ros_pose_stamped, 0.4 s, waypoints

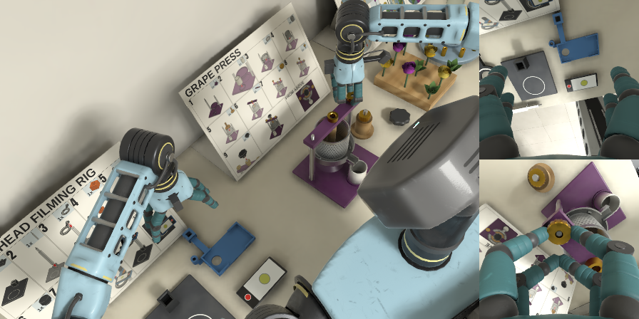R 480 -226 208, 0 0 -100, -90 45 0, 19, tips 18 -17 130, 19 18 131, -19 5 126, -19 -5 126. L 401 254 253, 0 0 -100, 0 -100 0, 112, tips 19 66 131, 19 -66 131, -19 -66 131, -19 66 131. Base. Camera -52 271 1014, 53 -20 -82, -51 -85 -13
right_pose: {position: {x: 0.4800, y: -0.2260, z: 0.2075}, orientation: {x: -0.527, y: 0.850, z: 0.001, w: 0.001}}
right_gripper: {position: 0.0192}
right_thumb: {thumb_x: 0.0175, thumb_y: -0.0174, thumb_z: 0.1297}
right_index: {index_x: 0.0186, index_y: 0.0180, index_z: 0.1306}
right_middle: {middle_x: -0.0186, middle_y: 0.0047, middle_z: 0.1255}
right_ring: {ring_x: -0.0186, ring_y: -0.0050, ring_z: 0.1258}
left_pose: {position: {x: 0.4008, y: 0.2545, z: 0.2535}, orientation: {x: 1.000, y: 0.000, z: -0.001, w: 0.000}}
left_gripper: {position: 0.1117}
left_thumb: {thumb_x: 0.0186, thumb_y: 0.0661, thumb_z: 0.1310}
left_index: {index_x: 0.0186, index_y: -0.0661, index_z: 0.1310}
left_middle: {middle_x: -0.0186, middle_y: -0.0661, middle_z: 0.1310}
left_ring: {ring_x: -0.0186, ring_y: 0.0661, ring_z: 0.1310}
base: {forward: 0.0000, left: 0.0000, turn_left: 0.000}

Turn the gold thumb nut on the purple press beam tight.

right_pose: {position: {x: 0.4832, y: -0.2279, z: 0.2079}, orientation: {x: -0.450, y: 0.893, z: -0.001, w: 0.001}}
right_gripper: {position: 0.0041}
right_thumb: {thumb_x: 0.0183, thumb_y: 0.0114, thumb_z: 0.1148}
right_index: {index_x: 0.0186, index_y: -0.0240, index_z: 0.1016}
right_middle: {middle_x: -0.0186, middle_y: -0.0219, middle_z: 0.1062}
right_ring: {ring_x: -0.0186, ring_y: 0.0219, ring_z: 0.1065}
left_pose: {position: {x: 0.4007, y: 0.2547, z: 0.2534}, orientation: {x: 1.000, y: 0.000, z: -0.001, w: 0.000}}
base: {forward: 0.0001, left: 0.0000, turn_left: 0.000}
